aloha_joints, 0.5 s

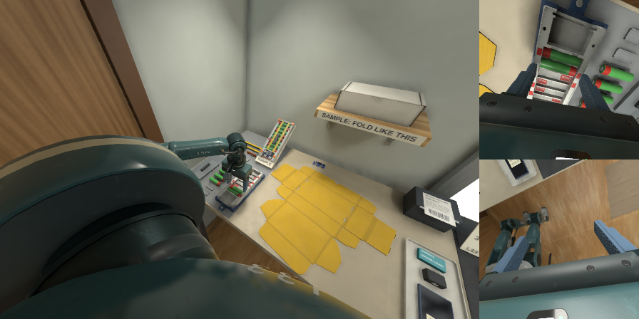R joints 30 107 -6 123 -64 102 -150, 284 -394 366, 0 0 -100, 0 -100 0, 110. L joints 14 65 -27 107 -116 87 -140, 376 388 55, 0 0 -100, -23 97 0, 71. Torso joints 444. Base. Head 47 41. Camera 87 62 578, 51 55 -66, 73 -68 0
[0.249, 1.139, -0.471, 1.868, -2.026, 1.519, -2.440, 0.65, 0.526, 1.871, -0.112, 2.146, -1.109, 1.775, -2.615, 1.00, 0.444, 0.000, 0.000, 0.000, 0.819, 0.720]

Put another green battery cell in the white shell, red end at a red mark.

[0.090, 1.168, -0.281, 1.869, -2.009, 1.525, -1.688, 0.69, 0.527, 1.871, -0.112, 2.146, -1.109, 1.775, -2.615, 1.00, 0.444, 0.000, 0.000, 0.000, 0.818, 0.720]
